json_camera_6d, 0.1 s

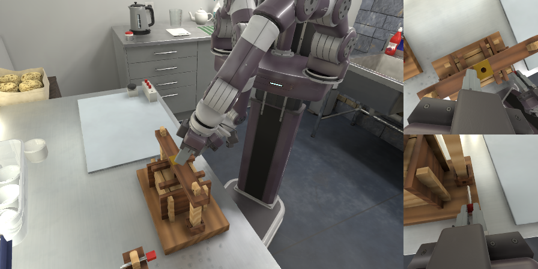R -39 74 956, -74 67 11, -41 -57 71, 13. L -57 67 696, -44 68 59, 18 -57 80, 0. Base. Camera 673, 4 -81 -58
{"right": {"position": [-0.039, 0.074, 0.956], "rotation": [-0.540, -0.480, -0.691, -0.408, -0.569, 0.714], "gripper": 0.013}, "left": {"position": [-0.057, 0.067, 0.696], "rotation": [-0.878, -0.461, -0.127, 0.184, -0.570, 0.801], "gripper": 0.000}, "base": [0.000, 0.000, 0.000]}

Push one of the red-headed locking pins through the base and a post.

{"right": {"position": [-0.032, 0.083, 0.949], "rotation": [-0.532, -0.497, -0.685, -0.416, -0.551, 0.724], "gripper": 0.000}, "left": {"position": [-0.056, 0.065, 0.695], "rotation": [-0.877, -0.463, -0.127, 0.184, -0.569, 0.802], "gripper": 0.000}, "base": [0.000, 0.000, 0.000]}
